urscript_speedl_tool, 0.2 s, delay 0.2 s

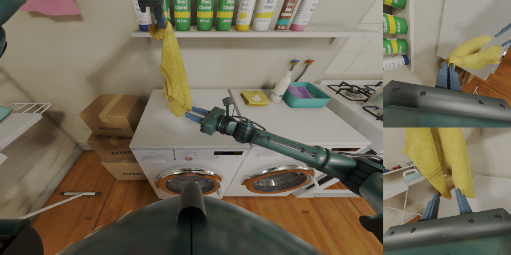R 0 318 405, -82 6 57, 57 1 82, 36. L -83 41 456, 0 77 64, -2 64 -77, 3. Base. Head 0 45. Camera 1358, 0 71 71, 100 0 0

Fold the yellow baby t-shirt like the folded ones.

speedl(in_tool([-0.012, -0.023, 0.026, -0.04, 0.00, 0.00]), a=5) # right
rq_move(172) # right
speedl(in_tool([0.000, 0.000, 0.000, 0.00, 0.00, 0.00]), a=5) # left
rq_move(255) # left
set_base([0.000, 0.000, 0.00])
set_head([0.00, 0.00])
